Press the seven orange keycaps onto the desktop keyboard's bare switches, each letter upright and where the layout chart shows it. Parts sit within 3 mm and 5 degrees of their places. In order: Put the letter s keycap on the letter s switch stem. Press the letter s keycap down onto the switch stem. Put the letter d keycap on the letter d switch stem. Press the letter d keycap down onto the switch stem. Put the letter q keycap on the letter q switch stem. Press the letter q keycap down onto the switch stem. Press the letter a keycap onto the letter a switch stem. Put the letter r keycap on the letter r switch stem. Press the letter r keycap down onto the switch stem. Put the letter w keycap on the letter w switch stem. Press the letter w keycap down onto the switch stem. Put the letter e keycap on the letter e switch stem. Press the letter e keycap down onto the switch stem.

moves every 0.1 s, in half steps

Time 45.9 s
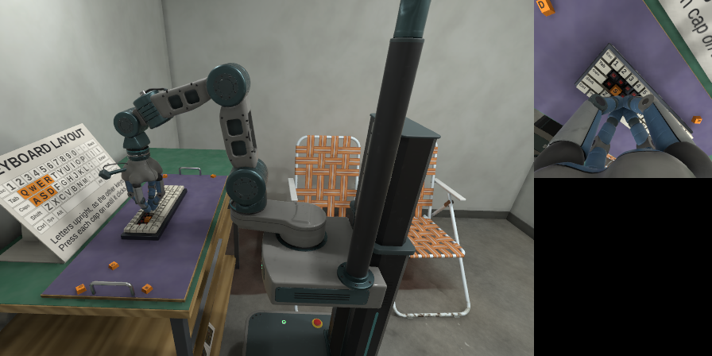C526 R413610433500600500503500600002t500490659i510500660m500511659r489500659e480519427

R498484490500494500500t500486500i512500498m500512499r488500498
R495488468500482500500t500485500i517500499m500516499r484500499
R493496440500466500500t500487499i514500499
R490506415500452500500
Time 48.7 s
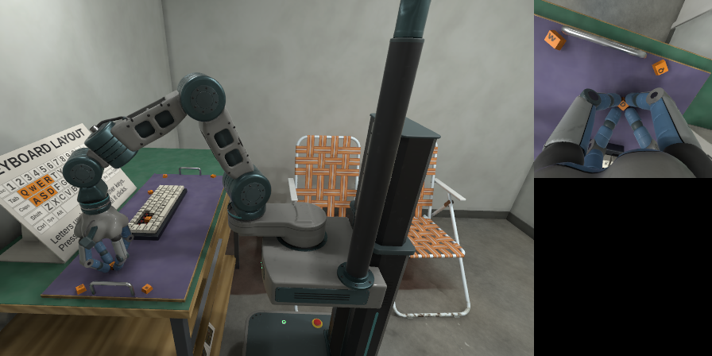C526 R406623384500600500414500550016t500483658i518500657m500518657r484500658e466523408

Rt500506500i495500500m500495500r505500500
Rt500501500i498500500m500499500r505500500
Rt500503498i496500498m500496498r504500498
R500500500t500504497i495500497m500495497r505500497
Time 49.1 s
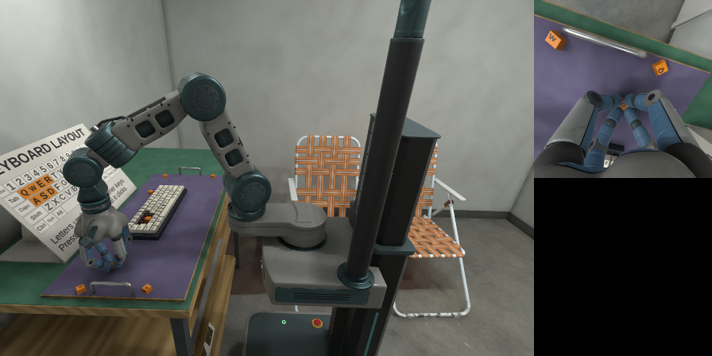C526 R406622384500600500414499550012t500485659i516500658m500516658r486500659e466523408

R500494500
R500484502500502500500t500503498
R502474510500510500500
R503470524500522498500
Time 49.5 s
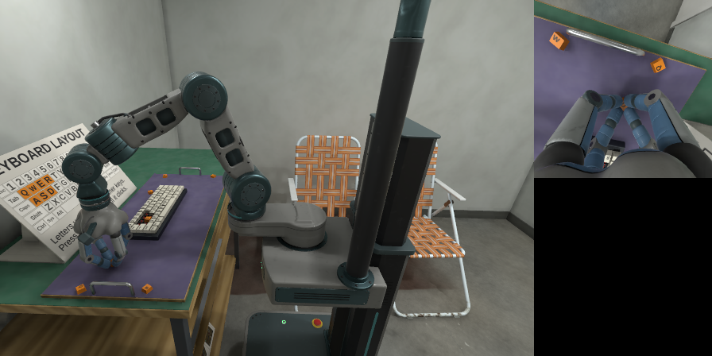C526 R406620385500600500414499552011t500486657i516500657m500515657r486500658e467523409

R506466550500538500500
R509466576500550500500
R512470597500558500500
R514476605500562500500e530492549
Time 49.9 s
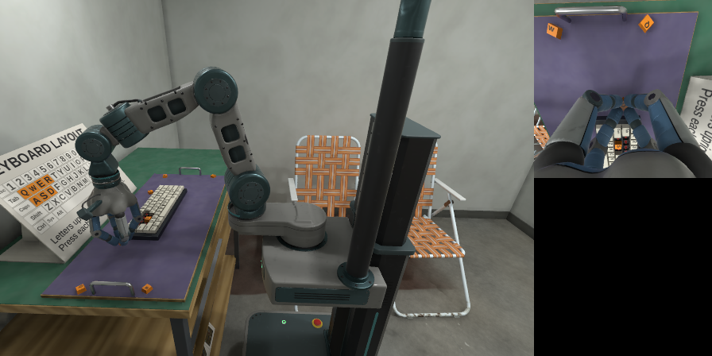C526 R408613400499600500438500578011t500486657i516500657m500515657r486500658e474520416

R514482607500564498500
R515486609500564498500
R514492601500560500500
R510496589500554500500
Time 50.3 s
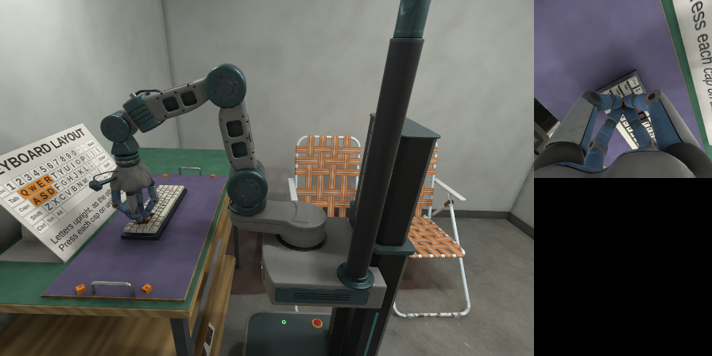C526 R411610422500600500480500598011t500486657i516500657m500515657r486500658e479519424

R509502568502542500500
R506508546502528500500
R503506522502514500500
R500502508
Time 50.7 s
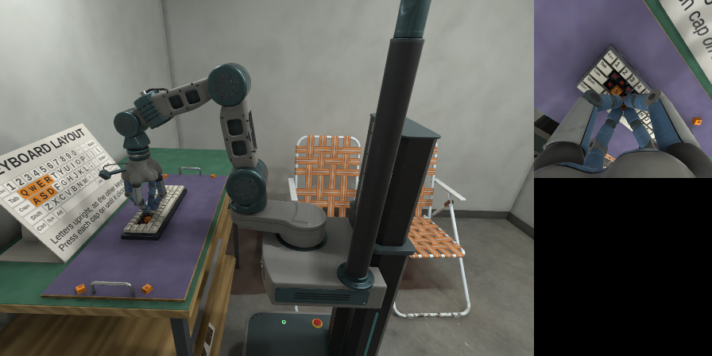C526 R413611433500600500502500600011t500486657i516500657m500515657r486500658e480519427

hold
R500500498500500500500
hold
R500500500t500502500r505500497
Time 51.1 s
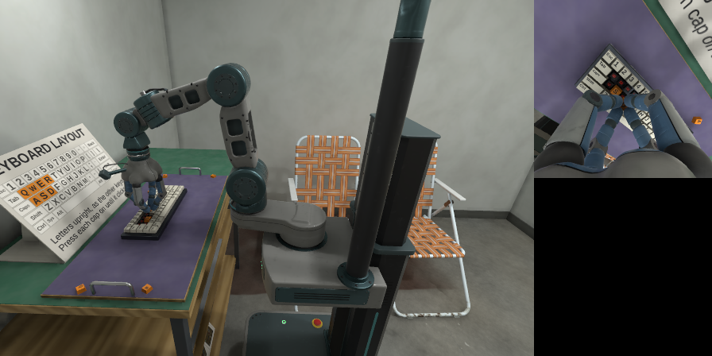C526 R413611433500600500503500600011t500486657i516500657m500515657r486500658e480519427

hold
R502510500
R502520498
R502520498
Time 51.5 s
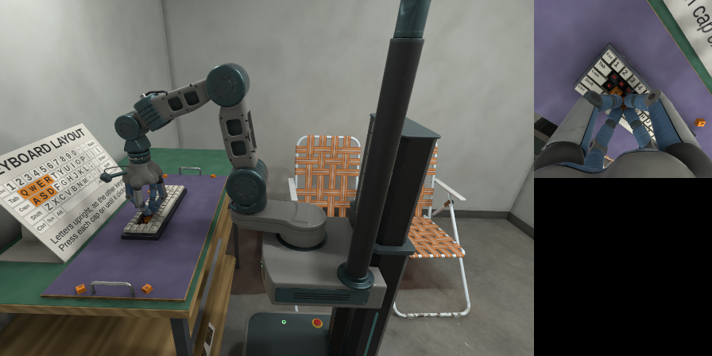C526 R413613433500600500503500600011t500485658i516500657m500515657r486500657e479519427

R500512500
R500506500
Rt500502499i497500498m500497498r503500498
R500502500t500501500i499500500m500499500r501500500
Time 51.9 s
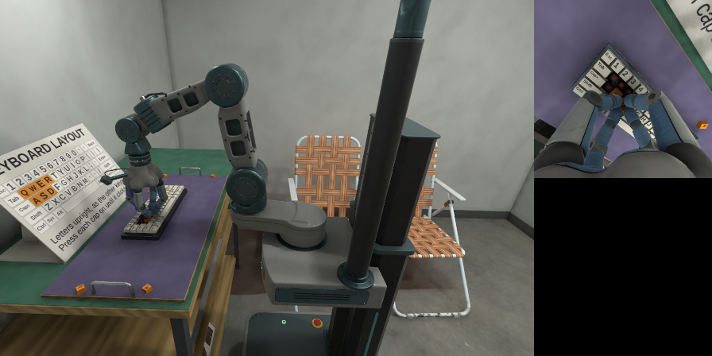C526 R413614433500600500503500600011t500485658i516500657m500515657r486500657e479519427

Rt500499500i501500500m500501500r499500500
Rt500497500i503500500m500503500r497500500
R500498500t500495500i505500500m500505500r495500500
R500496500t500487500i512500500m500512500r488500500
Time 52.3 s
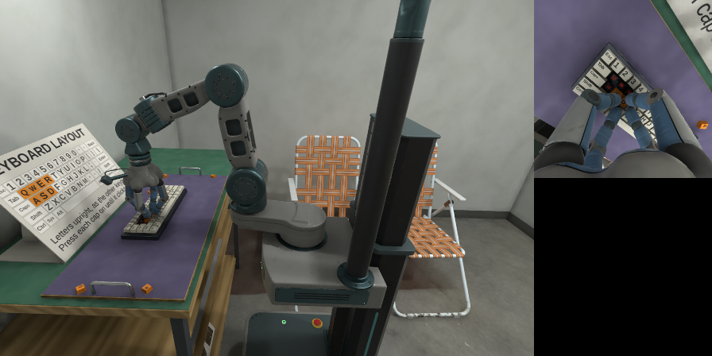C526 R413615433500600500503500600017t500482658i519500657m500518657r483500657e479519427

R500494500t500490499i509500500m500509500
hold
R500498500
Rm500501500
hold
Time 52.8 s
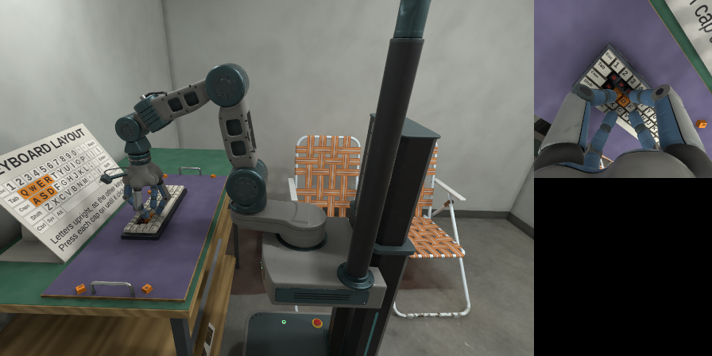C526 R413614433500600500503500600036t500473657i528500657m500527657r473500658e479519427

R500498498498500500500
R501494488492500500500
R499490478484500499500
R499492474480500499500
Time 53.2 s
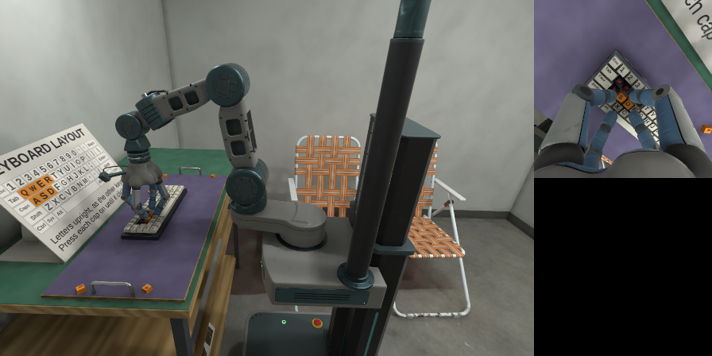C526 R413612429500600493503507600036t500472657i528500657m500527657r473500658e479519428

R497498474480500501500
R499506484
R500512494
R500512500
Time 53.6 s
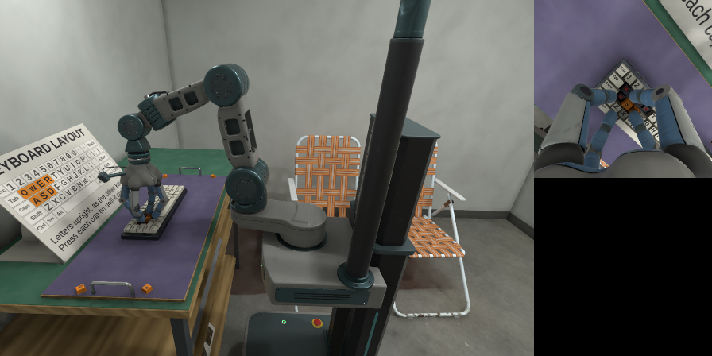C526 R413614426499599486503514599036t500472657i528500657m500527657r473500658e478519429

R500510500
R500508500
hold
Rm500502501
hold
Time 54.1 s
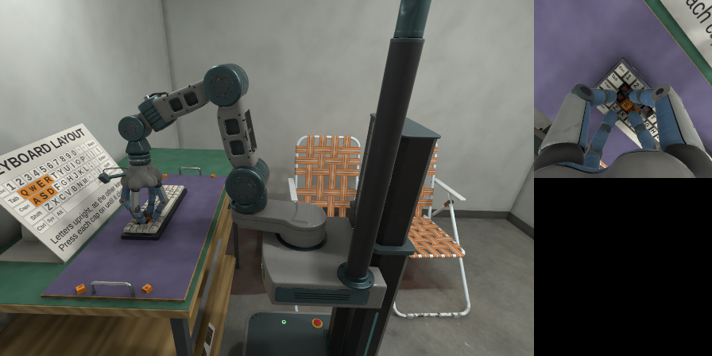C526 R413614426499599486503514599034t500472657i528500657m500526656r473500658e478519429

R500502498m500503502
R500490498506500498500
R498476494516498499500m500503502
R495466476520492501500m500501500
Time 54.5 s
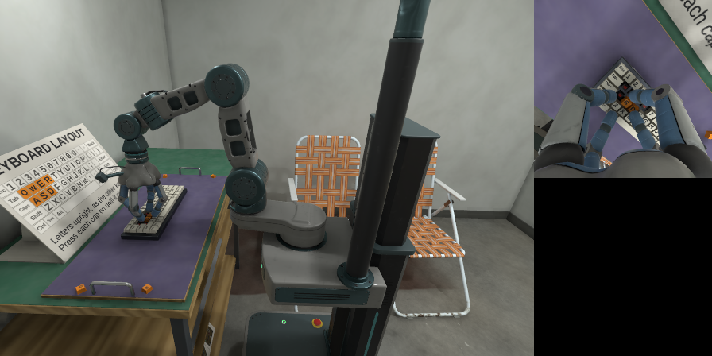C526 R412611426500600493502507600037t500472657i528500657m500528658r473500658e479519427

R490464454518486501500
R483462429512478501500m500499499
R478460411506472500500
R476462399502468500500
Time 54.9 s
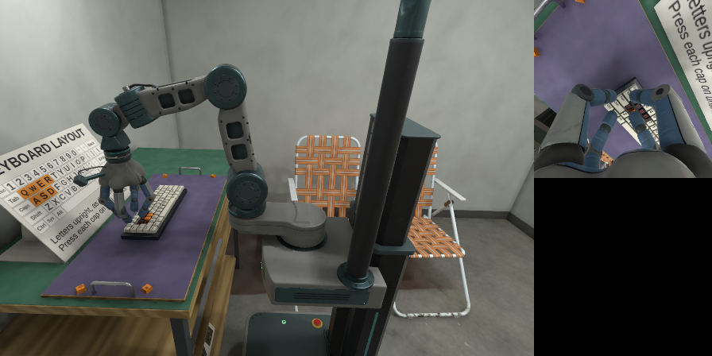C526 R409603410499600500485500599036t500472657i528500657m500528657r473500658e479519420

R474468397500468498500
R472474397500468498500
R472482395500468500500
R474494393498468500500
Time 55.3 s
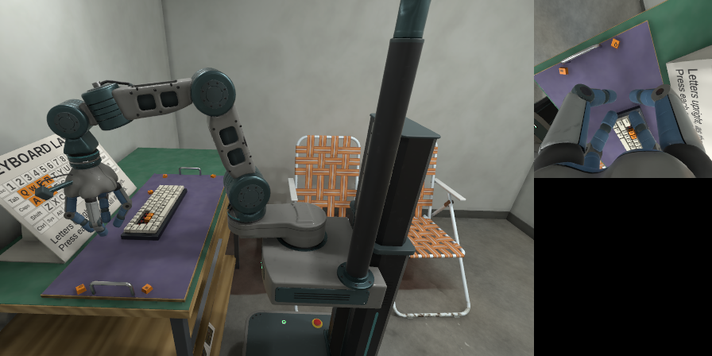C526 R403598388500600501462499592036t500472657i528500657m500528657r473500658e472521410

R474510395498470500500
R474532403500470502500
R478554415500470502500
R485570437498470502500
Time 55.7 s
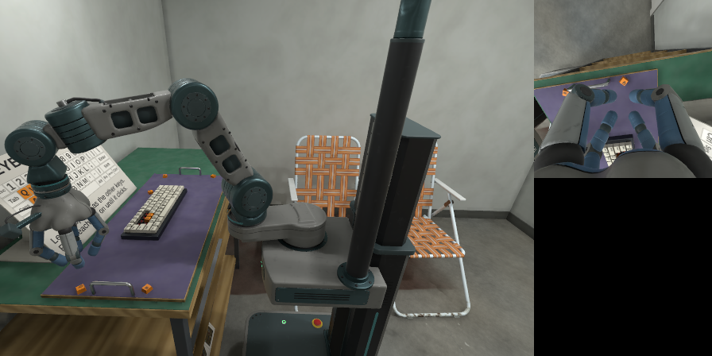C526 R398606368500600501442500582036t500472657i528500657m500528657r473500658e463526398

R492576464498474500500
R497566484498480500500
R498550494498486502500
R500526500500492502500
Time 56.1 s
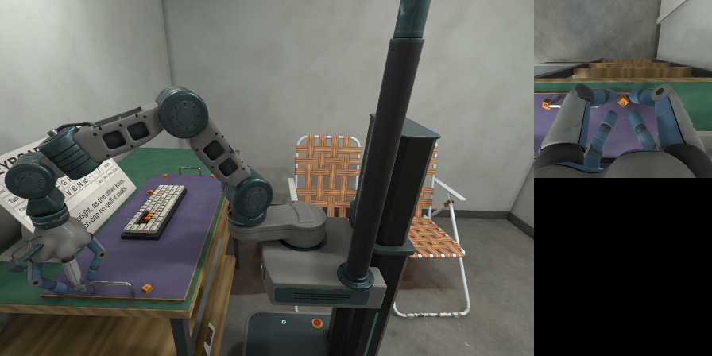C526 R397619364500600500432500573036t500472657i528500657m500528657r473500658e458529395

hold
hold
hold
R498508504t500504500i495500500m500495500r504500500
R498516508
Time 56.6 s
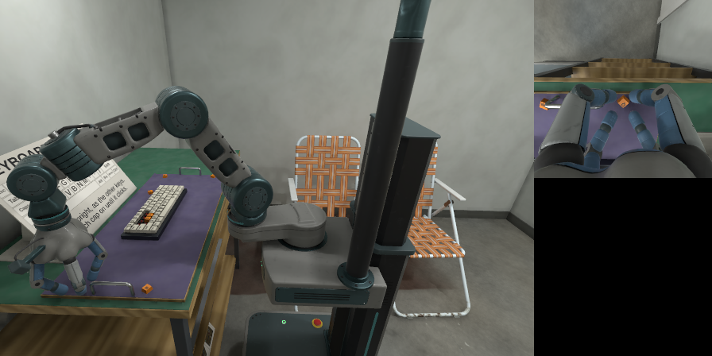C526 R397620365500600500431500573034t500473657i527500657m500527657r473500658e458529395

R498518506t500499500i499500500m500499500r501500500
R500512502t500502499i495500498m500496498r506500498
R500506500t500504500i495500500m500496500r505500500
R500504500t500504500i496500500
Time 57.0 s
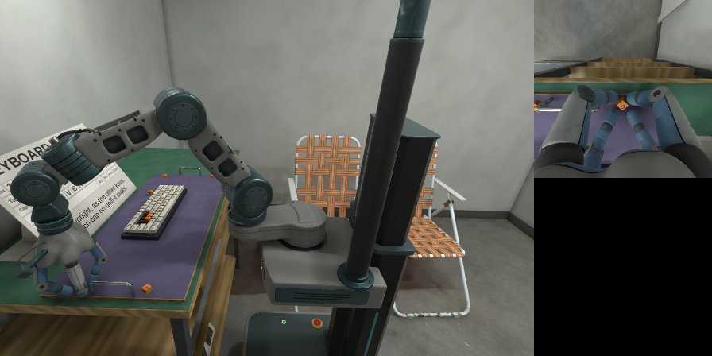C526 R397622365500600500431500573026t500477657i521500657m500522656r479500657e457530395

Rt500503501i497500501m500497501r503500501
Rt500504500i496500500m500496500r504500500
Rt500504500i495500500m500495500r505500500
Rt500505500i495500500m500495500r505500500
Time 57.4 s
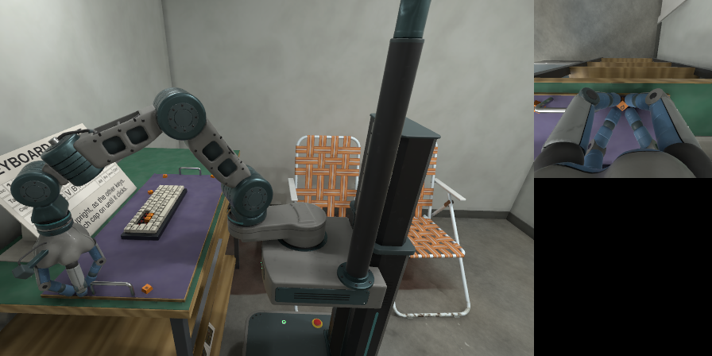C526 R397623365500600500431500573017t500482657i517500657m500517657r483500657e457530394

Rt500504500i495500500m500496500r505500500
Rt500505500i501500500m500495500r501500500
Rt500499500i501500499m500498500r500500499
Rt500503498i494500497m500496498r507500497
R500500502m500496497
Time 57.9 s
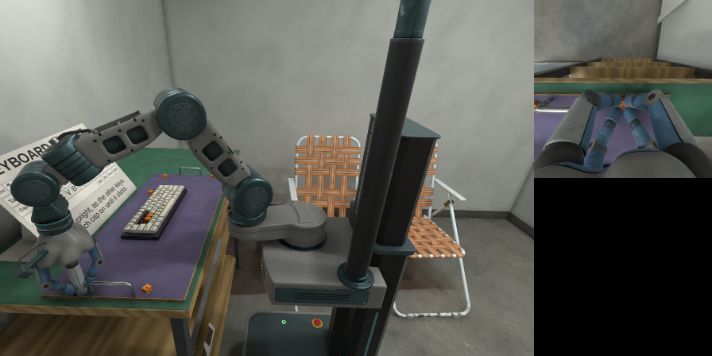C526 R397623365500600500431500573011t500484657i515500657m500514658r485500658e457530395

R500492500
R500482500500496500500
R500470502500486500500r505500497
R502456504500470500500
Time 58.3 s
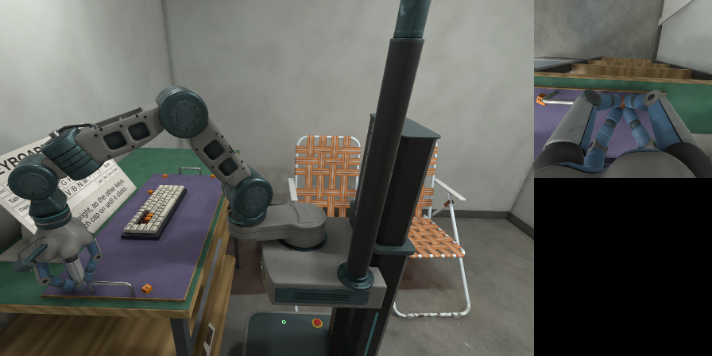C526 R397619366500600500428500569010t500484657i515500657m500513656r486500658e458529395

R503432512500452500500
R505414524500436500500r505500498
R508406542500424500500r503500499
R509408560500416498500t500502501i498500501m500498501r502500501
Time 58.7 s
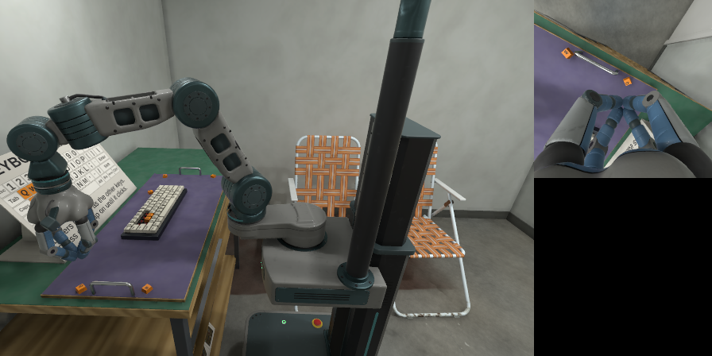C526 R398600372499600500403499525007t500487656i512500656m500512656r488500657e463525401

R513418579500414498500r503500501e523484563
R516432593500414498500t500503501i497500501r504500501
R520450605500414498500t500505500i495500500m500496500r506500500
R521468609502414498500t500506500i494500500m500495500r506500499
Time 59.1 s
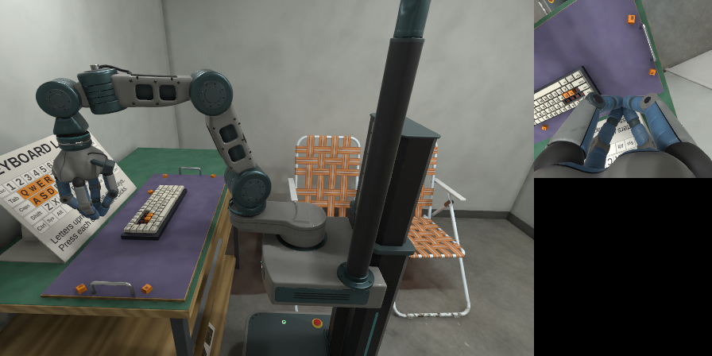C526 R402587392499600500407499462005t500488659i511500659m500512658r489500659e469522415

R521492613502414498500t500507499i494500499m500494499
R521516613500416498500t500505497i493500496m500494497r509500496
R520544603500416498500t500507496i490500495m500491496r510500495
R516566587500416500500t500507496i490500495r510500495
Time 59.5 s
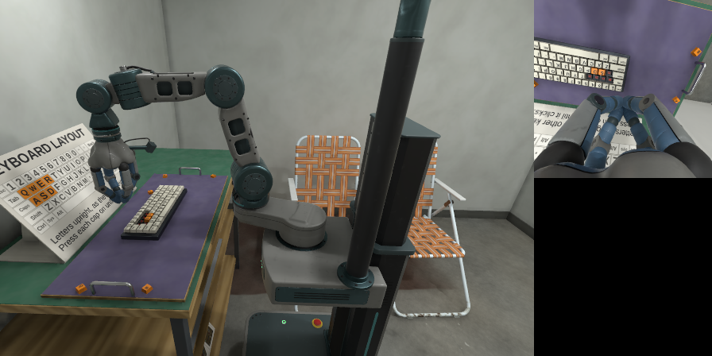C526 R406592415500600500447500415003t500489659i510500659m500511659r490500660e476520429

R511580561500420500500
R508582538502430500500
R503570520502444500500
R502550508500460500500
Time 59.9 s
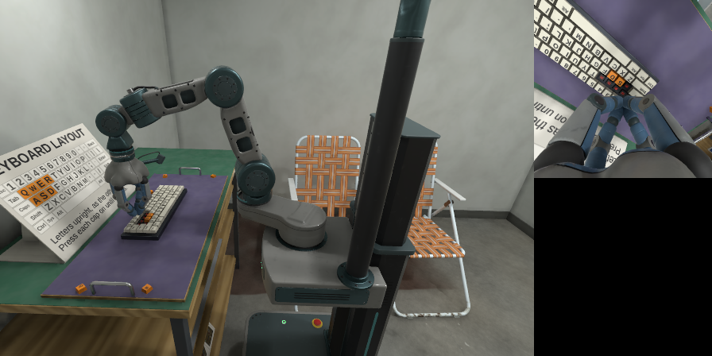C526 R408608422501600500492500400003t500489659i510500659m500511659r490500660e475521434

R500528504500480502500
R500510500500494502500
hold
hold
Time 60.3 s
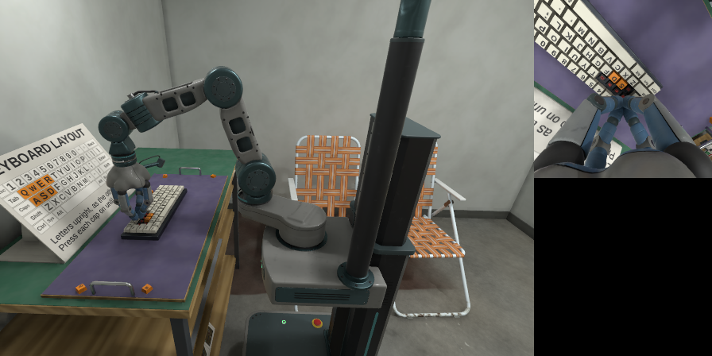C526 R408611422500600500497500400003t500489659i510500659m500511659r490500660e475521435

R500490500t500507497m500492496
R500482496t500501498i497500497m500498497r503500497
R495480476500504500500t500491499i508500498m500508498r491500498
R490484448500506500500t500485499i516500499m500515499r483500499
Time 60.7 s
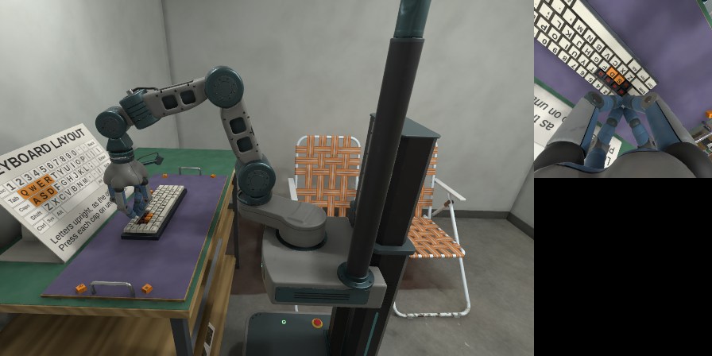C526 R407607419500600500495500400012t500484658i514500658m500515658r486500658e475521434

R485490417500510500500i515500499m500515500r485500499
R484492397500514500500t500491500m500510500
R483496387500516500500
R481498385500514500500i502500500
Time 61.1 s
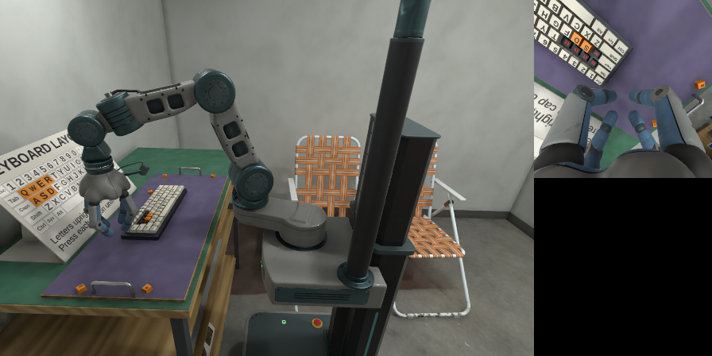C526 R403606397500600500485500401036t500472658i527500657m500527658r473500658e470522424

R481500385500514500500r499500500
R481504387500514500500
R482508395500514500500
R484512409498512500500
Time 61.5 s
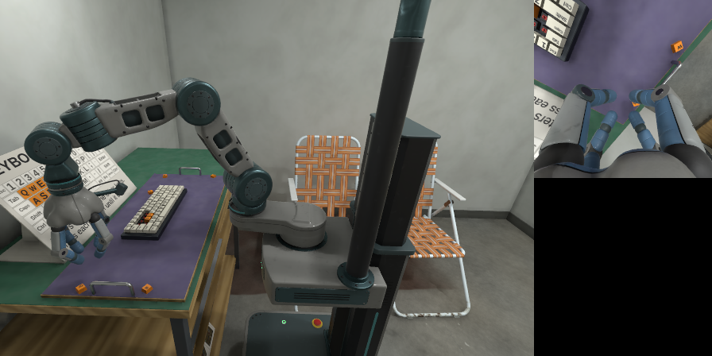C526 R399607374500600501475501403036t500472658i527500658m500527658r473500658e462526409

R489516431498510502500
R494518456
R497512478500502500500
hold
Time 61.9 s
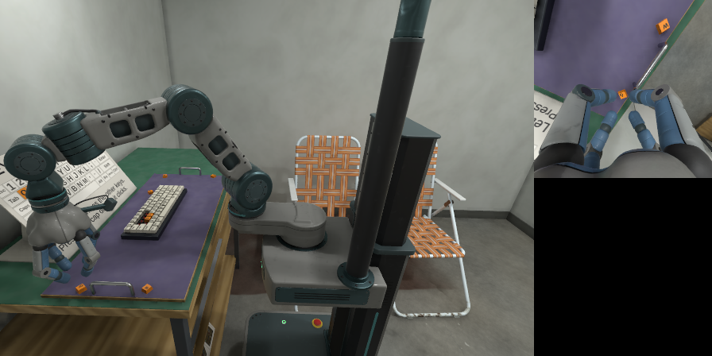C526 R398610366500600501471501404036t500472658i527500658m500527658r473500658e458529402

hold
hold
hold
R500500500500534502500
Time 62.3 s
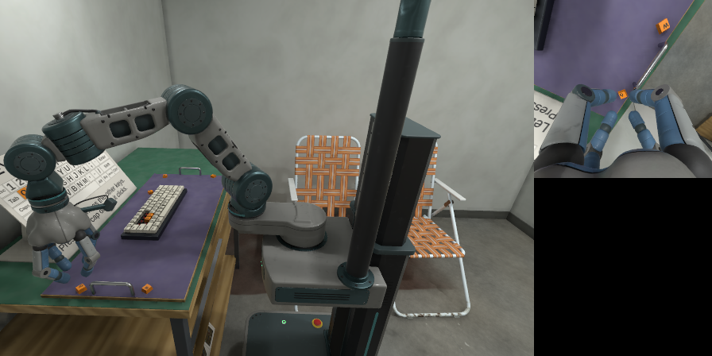C526 R398610366500600500469500405036t500472658i527500658m500527658r473500658e458529402

R498500500500570502500
R498500498500592500500
R498500498500602500500
R498500498500608500500
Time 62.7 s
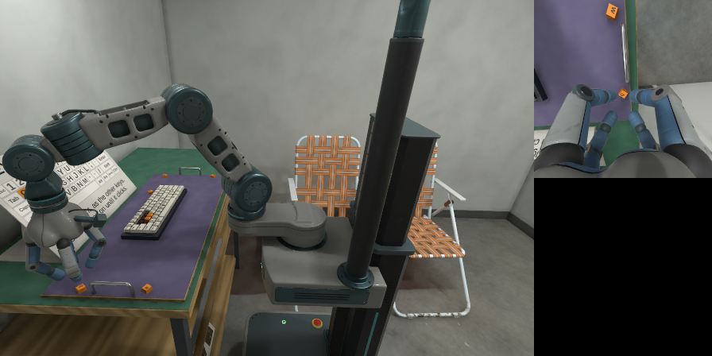C526 R397610366500600500416500446036t500472658i527500658m500527658r473500658e459529400

R498500498500608500500e500500496
R498500500500608500500
R498500500500608500500
R498506498500606500500
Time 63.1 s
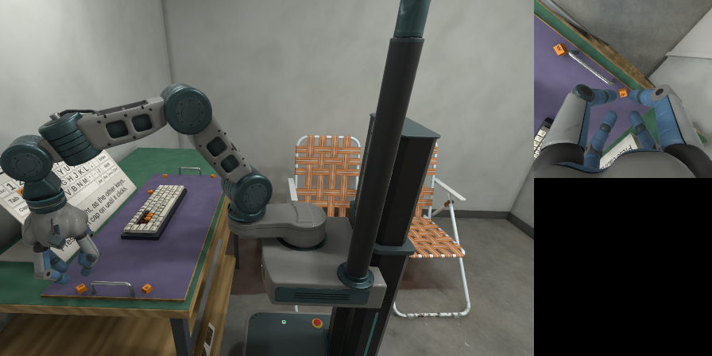C526 R397610365500600500403500523036t500472658i527500658m500527658r473500658e459528398

R498516498500598502500
R498528500500574502500
R500536500500548500500
R500536500500524500500
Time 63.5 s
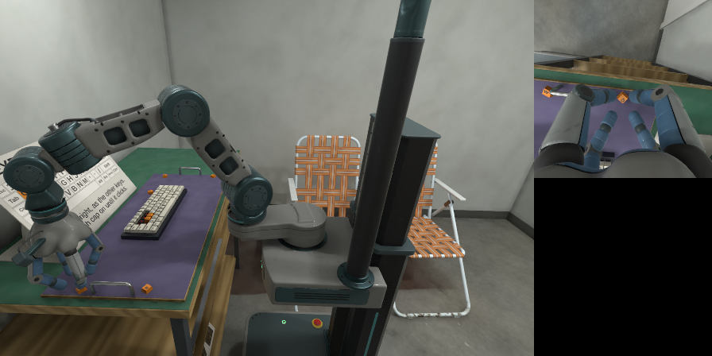C526 R397616365500600501425500566036t500472658i527500658m500527658r473500658e458529396

R500528500
R500514500
hold
hold
hold
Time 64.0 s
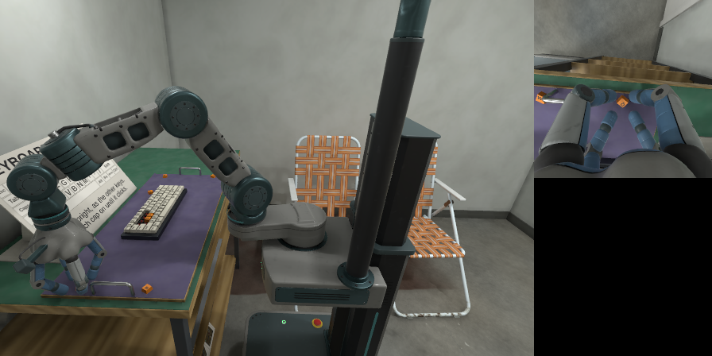C526 R397619365500600501425500567036t500472658i527500658m500527657r473500658e457529395

R502508504t500502499i497500499m500497499r503500499
R502516506500502500500t500504498i495500498m500495498r506500498
R502516504t500502499i498500499m500498499r502500499
R500512502t500502500i497500499m500497499r503500499
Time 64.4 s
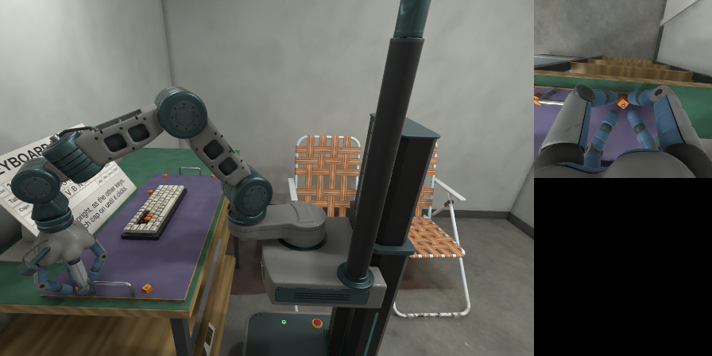C526 R397621366500600501426500567031t500475656i524500656m500524656r476500657e457530396

R500508500t500502501i498500501m500498501r503500501
Rt500503501
Rt500504501i498500501m500498501r503500501
Rt500505500i496500500m500496500r504500500
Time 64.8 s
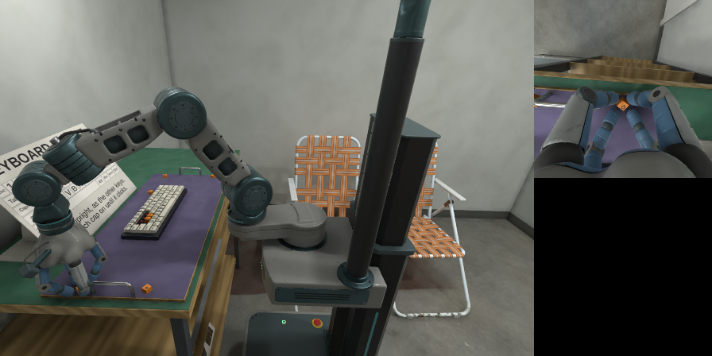C526 R397623366500600501426500567025t500478658i522500657m500522657r479500657e457530395

Rt500505500i496500500m500496500r505500500
Rt500506500i496500500m500496500r505500500
Rt500505500i496500500m500496500r505500500
Rt500505500i496500500m500496500r505500500
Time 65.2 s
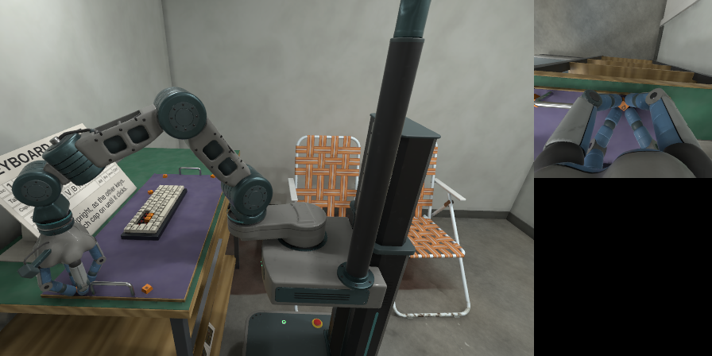C526 R397623366500600501426500567014t500485658i517500657m500518657r485500658e457530395

Rt500506500i496500500m500496500r505500500
Rt500502499i499500499m500499499r502500499
Rt500503498i496500498m500496498r505500497
R500494500t500503497i495500497m500495497
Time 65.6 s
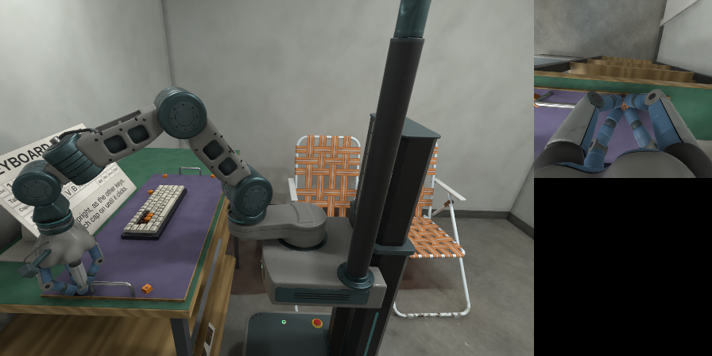C526 R397623366500600501426500567011t500487658i516500657m500517657r486500658e457530395

R500484500500498500500i496500498
R500468502498484500500r504500498
R500456506498468500500
R503434516500446500500
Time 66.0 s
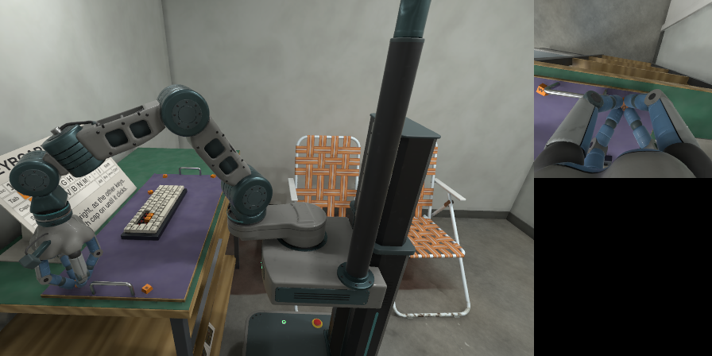C526 R397618366500600500421500561010t500487657i516500657m500516657r487500657e458528397

R507418526500428500500
R510414552500416500500m500498499
R513424577502408498500
R516442595502406498500t500502501i498500501m500499502r503500501
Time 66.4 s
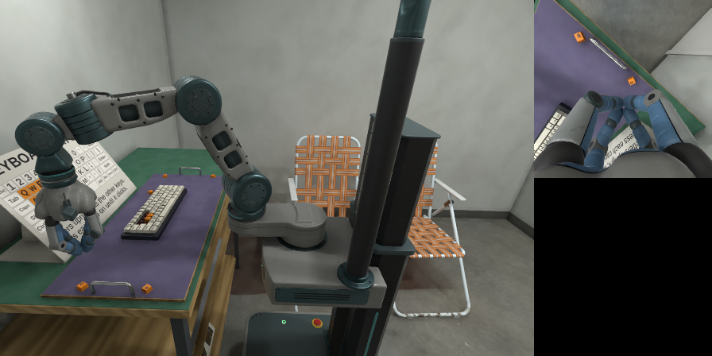C526 R399599377499600500400499503006t500488656i514500656m500513656r488500657e464524406

R520464605500406498500
R521486613500406498500t500503500i498500501m500498501r504500500
R521502615500406500500t500505500i496500500m500496500r506500499
R521520611500406500500t500506500i495500500m500495500r506500499
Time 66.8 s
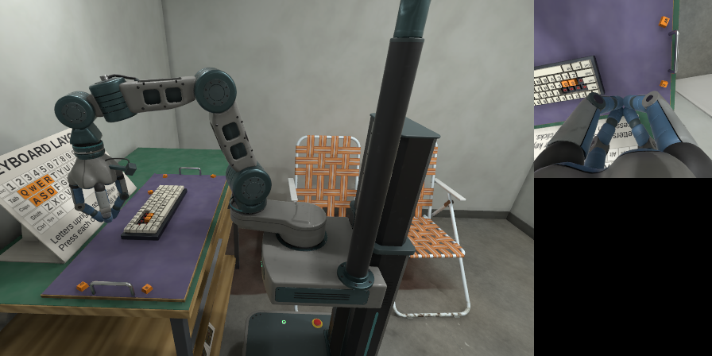C526 R403595399499600500421499438004t500489658i513500658m500513658r489500659e472521421

R520534607502406498500i494500500m500494500
R516546593502412498500i493500499m500493499
R513554573500422500500t500508496i492500496m500492496r510500495
R510552546500440500500t500506497i493500497m500494497r509500496
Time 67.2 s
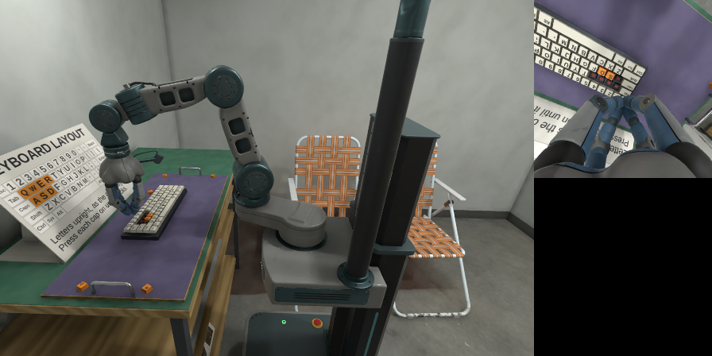C526 R407603418500600500467500405002t500490660i512500660m500511660r489500660e476521432

R505542524502458500500
R502524508502476500500t500506497i493500497m500493497r509500496
hold
Rm500494497
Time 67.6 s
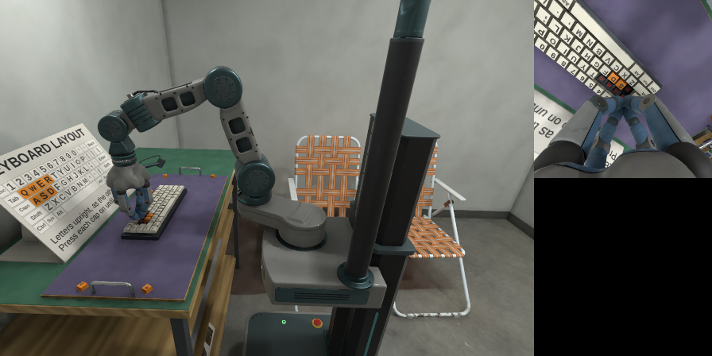C526 R408610422500600500494500400002t500490660i512500660m500511659r489500660e475521434

R500500500
hold
hold
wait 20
R495494476500524500500
